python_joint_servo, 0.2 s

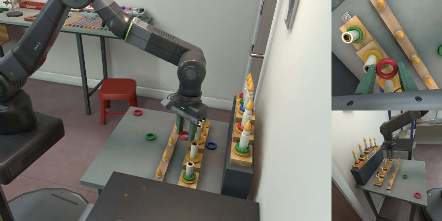R joints 75 51 60 0 68 -53, 162 -617 122, 0 1 -100, 38 93 1, 38. Torso joints 420. Base. Camera -545 -816 680, 78 30 -54, 38 -93 4
arm.servo_j([1.304, 0.898, 1.053, 0.003, 1.194, -0.919])
arm.gripper.move(0.038)
torso.move(0.420)
base.move(0.000, 0.000, 0.000)

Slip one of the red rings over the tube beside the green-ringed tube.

arm.servo_j([1.328, 0.960, 0.923, 0.002, 1.257, -0.942])
arm.gripper.move(0.034)
